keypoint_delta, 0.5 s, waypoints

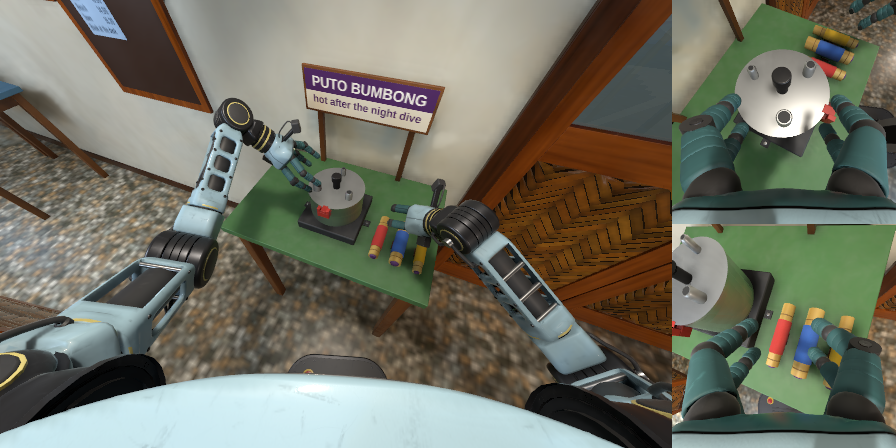R 181 470 345, -14 76 63, 97 24 -7, 54, tips 19 -34 131, 19 36 132, -19 36 132, -19 -36 132. L -67 424 475, 70 71 6, 7 1 -100, 93, tips 18 57 132, 19 -53 132, -19 -50 132, -19 50 132. Camera 628, 0 82 57, 100 0 0

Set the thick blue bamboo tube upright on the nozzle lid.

R475554508581533493568500455t500501499i500497500m500497500r500502500 L390476479538464495519466530t500509499i500487499m500485499r500516499
